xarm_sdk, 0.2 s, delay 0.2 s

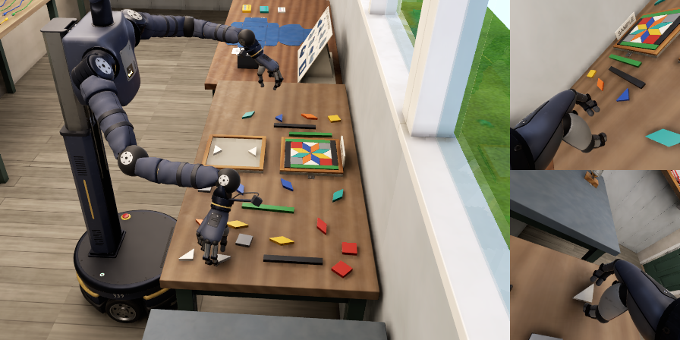R 513 -642 25, 0 0 -100, -36 -93 0, 43, tips 15 18 124, 24 76 125, 7 76 126, -10 40 66, -21 39 59. L 621 301 112, 1 0 -100, -97 26 -1, 42, tips 15 -18 124, 24 -75 125, 6 -75 125, -10 -40 66, -22 -39 59. Base. Camera 689 -1705 1095, -5 81 -58, 100 6 0
right.set_servo_cartesian([512.8, -641.7, 24.7, -179.9, -0.1, -21.2])
right.set_gripper_position(384)
right.move_thumb(14.7, 17.7, 124.4)
right.move_index(24.0, 76.0, 125.4)
right.move_middle(6.5, 76.2, 125.5)
right.move_ring(-9.5, 39.9, 65.6)
right.move_little(-21.1, 39.0, 59.2)
left.set_servo_cartesian([620.6, 300.9, 112.2, -179.6, 0.1, -104.8])
left.set_gripper_position(369)
left.move_thumb(14.9, -18.4, 124.3)
left.move_index(23.9, -75.1, 125.4)
left.move_middle(6.3, -74.9, 124.8)
left.move_ring(-9.6, -40.1, 66.0)
left.move_little(-21.6, -39.0, 59.0)
base.move(0.0, 0.0, 0.0)

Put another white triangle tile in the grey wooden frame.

right.set_servo_cartesian([512.9, -641.4, 13.5, -179.9, -0.1, -21.2])
right.set_gripper_position(385)
right.move_thumb(14.8, 17.4, 124.4)
right.move_index(24.0, 76.1, 125.3)
right.move_middle(6.5, 75.9, 125.5)
right.move_ring(-9.5, 40.2, 64.9)
right.move_little(-20.8, 39.1, 58.8)
left.set_servo_cartesian([620.5, 300.9, 112.2, -179.6, 0.1, -104.8])
left.set_gripper_position(372)
left.move_thumb(14.8, -18.5, 124.3)
left.move_index(23.9, -75.0, 125.4)
left.move_middle(6.3, -75.0, 124.8)
left.move_ring(-9.6, -40.1, 66.2)
left.move_little(-21.3, -39.3, 58.5)
base.move(-0.2, 0.0, 0.0)
